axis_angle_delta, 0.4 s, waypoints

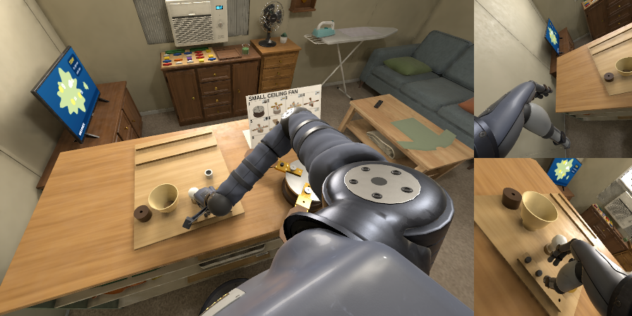R 426 -149 77, 0 0 -100, 100 -2 0, 28, tips 15 25 125, 24 69 126, 6 68 125, -10 40 66, -22 39 60. L 379 333 484, 0 0 -100, -100 0 0, 96, tips 15 12 123, 21 -106 124, 4 -106 125, -13 -107 122, -28 -104 102. Base. Head -40 50. Camera 109 -48 761, 49 -41 -77, -64 -77 0

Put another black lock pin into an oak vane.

right position: -0.7 0.7 -2.4; rotation: -0.22 0.22 0.95 0.4; gripper: 2.8; thumb: 0.0 0.0 0.0; middle: 0.0 0.0 0.0; ring: 0.0 0.0 0.0; little: 0.0 0.0 -0.1
left position: 0.0 -0.1 0.0
base: 0.0 0.0 0.0
head: 0.1 0.0
